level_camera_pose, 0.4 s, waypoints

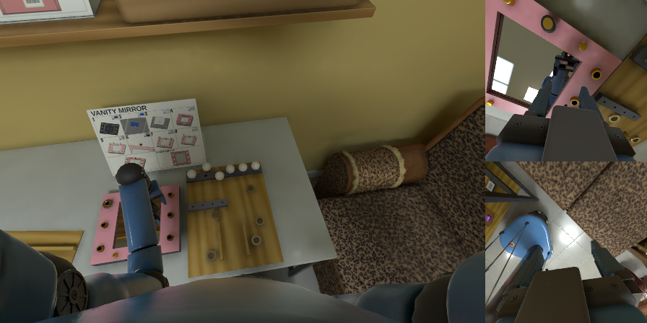R 510 767 -92, 0 100 0, 90 0 -44, 94. L -330 800 323, 0 100 0, 88 0 47, 54. Base. Camera 884, 0 84 54, 100 0 0
R628692227500600500590500456094 L417700331500600500588500547054 B500500500

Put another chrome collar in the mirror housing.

L454703328500600500592500540054
